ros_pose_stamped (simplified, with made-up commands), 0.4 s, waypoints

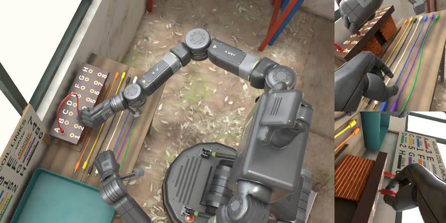R 660 52 150, 90 3 -44, 4 99 14, 0, tips 14 37 124, 17 58 126, 7 45 63, -10 43 56, -22 42 51. L 493 152 63, -5 -25 -97, -71 69 -14, 9, tips 15 -31 125, 15 -64 126, 6 -44 74, -10 -40 66, -21 -39 59. Base. Camera 341 439 1509, 1 -35 -94, -94 -32 10
right_pose: {position: {x: 0.6599, y: 0.0519, z: 0.1500}, orientation: {x: 0.054, y: 0.848, z: 0.050, w: 0.525}}
right_gripper: {position: 0.0001}
right_thumb: {thumb_x: 0.0138, thumb_y: 0.0366, thumb_z: 0.1241}
right_index: {index_x: 0.0174, index_y: 0.0581, index_z: 0.1261}
right_middle: {middle_x: 0.0068, middle_y: 0.0451, middle_z: 0.0632}
right_ring: {ring_x: -0.0102, ring_y: 0.0429, ring_z: 0.0560}
right_little: {little_x: -0.0221, little_y: 0.0420, little_z: 0.0506}
left_pose: {position: {x: 0.4927, y: 0.1518, z: 0.0631}, orientation: {x: 0.379, y: -0.917, z: 0.106, w: 0.068}}
left_gripper: {position: 0.0085}
left_thumb: {thumb_x: 0.0150, thumb_y: -0.0306, thumb_z: 0.1246}
left_index: {index_x: 0.0153, index_y: -0.0643, index_z: 0.1259}
left_middle: {middle_x: 0.0064, middle_y: -0.0440, middle_z: 0.0741}
left_ring: {ring_x: -0.0098, ring_y: -0.0403, ring_z: 0.0659}
left_little: {little_x: -0.0212, little_y: -0.0389, little_z: 0.0594}
base: {forward: 0.0000, left: 0.0000, turn_left: 0.000}

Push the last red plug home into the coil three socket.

right_pose: {position: {x: 0.6604, y: 0.0515, z: 0.1483}, orientation: {x: 0.053, y: 0.848, z: 0.049, w: 0.524}}
right_gripper: {position: 0.0000}
right_thumb: {thumb_x: 0.0178, thumb_y: 0.0515, thumb_z: 0.1191}
right_index: {index_x: 0.0188, index_y: 0.0406, index_z: 0.1196}
right_middle: {middle_x: 0.0067, middle_y: 0.0451, middle_z: 0.0631}
right_ring: {ring_x: -0.0106, ring_y: 0.0424, ring_z: 0.0555}
right_little: {little_x: -0.0216, little_y: 0.0420, little_z: 0.0505}
left_pose: {position: {x: 0.4926, y: 0.1518, z: 0.0633}, orientation: {x: 0.379, y: -0.917, z: 0.106, w: 0.068}}
left_gripper: {position: 0.0086}
left_thumb: {thumb_x: 0.0149, thumb_y: -0.0308, thumb_z: 0.1245}
left_index: {index_x: 0.0151, index_y: -0.0647, index_z: 0.1259}
left_middle: {middle_x: 0.0064, middle_y: -0.0432, middle_z: 0.0734}
left_ring: {ring_x: -0.0099, ring_y: -0.0406, ring_z: 0.0651}
left_little: {little_x: -0.0205, little_y: -0.0394, little_z: 0.0586}
base: {forward: -0.0002, left: -0.0002, turn_left: 0.000}
